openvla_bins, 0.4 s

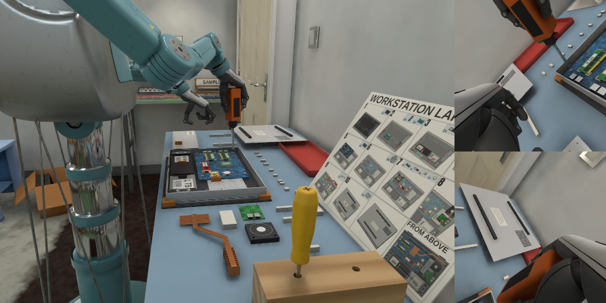R 19 -148 1037, 1 95 31, 79 -20 57, 36, tips 15 20 124, 21 70 125, 5 71 125. L -107 -99 1176, 0 96 30, -100 2 -7, 28, tips 16 -17 107, 16 -77 107, 6 -44 74. Base. Camera 348, 0 -95 -30

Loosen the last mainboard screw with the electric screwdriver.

128 136 130 129 129 130 56 128 128 128 128 128 128 128 128 128 128 128 128 128 128 128 75 128 128 128 128 128 128 128 128 128 128 128 128
